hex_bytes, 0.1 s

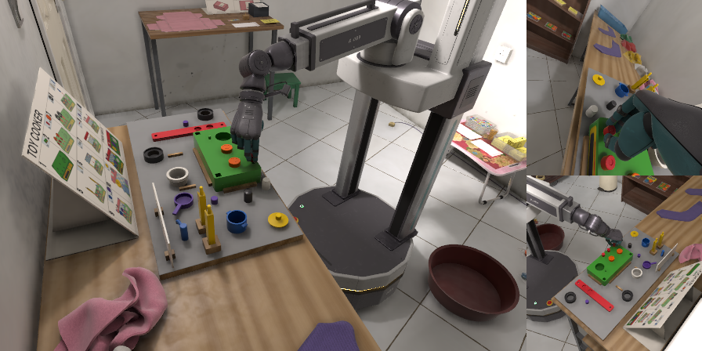R -6 543 790, 0 100 -1, -12 0 -99, 10, tips 15 34 121, 23 60 122, 6 58 122, -8 28 65, -17 31 56. Base. Camera 1473, 2 61 79, 100 -4 0

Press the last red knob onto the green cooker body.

800800823800800800FFF800800800800800800800800800800800800800800800800800800
